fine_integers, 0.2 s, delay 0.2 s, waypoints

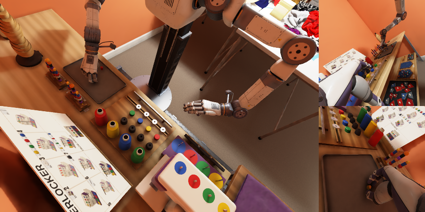R 482 -88 783, 0 0 -100, 77 64 0, 18, tips 15 31 124, 24 63 125, 6 64 125, -10 40 64, -22 39 59. L 260 428 849, 34 -43 -84, -51 66 -54, 96, tips 15 12 123, 21 -106 124, 4 -106 125, -13 -107 122, -28 -104 102. Base. Camera 790 448 1550, -50 -19 -85, -65 73 22
48161,-8762,78259,13372,28428,-84,1755,1548,3104,12379,2391,6282,12492,594,6435,12492,-979,4025,6448,-2153,3919,5860,26008,42827,84901,-9223,26899,-7928,9600,1504,1199,12308,2110,-10567,12423,398,-10621,12530,-1254,-10690,12154,-2815,-10437,10222,0,0,0

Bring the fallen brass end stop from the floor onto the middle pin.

48176,-8725,77880,13368,28418,-74,2020,1532,2918,12477,2401,6494,12486,597,6475,12504,-993,4096,6504,-2095,3914,5921,25978,42845,84805,-9223,26899,-7929,9600,1501,1195,12309,2112,-10563,12424,398,-10617,12531,-1256,-10692,12153,-2816,-10435,10223,32,-18,-3
